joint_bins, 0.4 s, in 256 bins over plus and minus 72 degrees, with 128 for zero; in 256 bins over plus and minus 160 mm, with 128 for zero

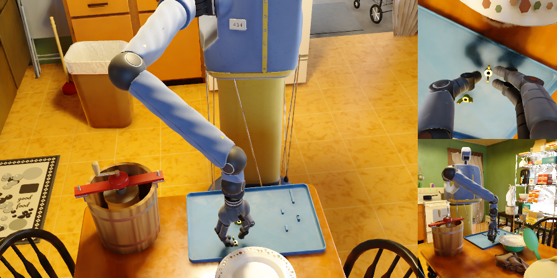R joints 93 19 -123 89 -57 3 -136, 786 -63 44, 0 1 -100, 45 -89 -1, 22, tips 0 -23 176, 15 21 178, -15 22 178. Torso joints 781. Base. Camera 1951 -16 1436, -77 -8 -63, -6 100 -5

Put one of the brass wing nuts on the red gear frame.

125 127 127 126 129 126 128 38 128 128 128 128 128 128 128 128 128 128 128 128 128
